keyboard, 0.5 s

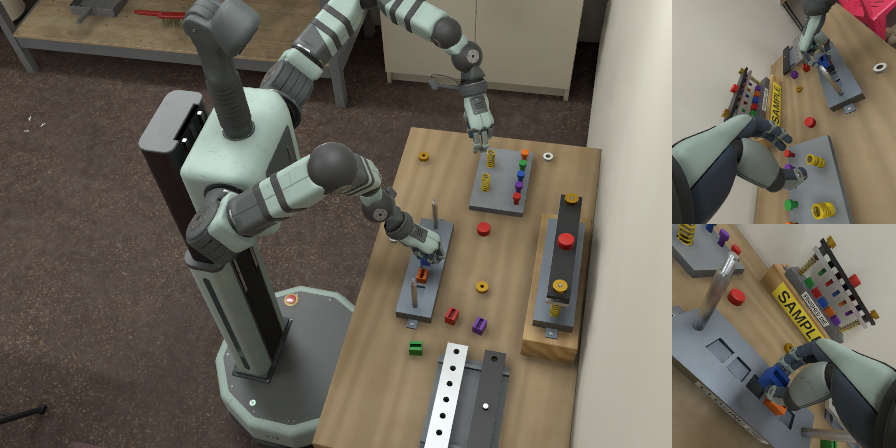R 32 1394 977, 0 100 1, 96 0 -28, 18, tips 13 23 104, 20 54 105, 5 54 105, -9 37 47. L 167 1297 1230, 0 100 0, -24 0 97, 35, tips 12 -15 104, 20 -63 105, 5 -63 105, -8 -34 55. Base. Camera 1461, -10 78 61, 99 13 0

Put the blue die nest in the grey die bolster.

R> a3 f12 w2 i6 q1 j3 x15 thumb 0 -1 0 middle 0 1 0
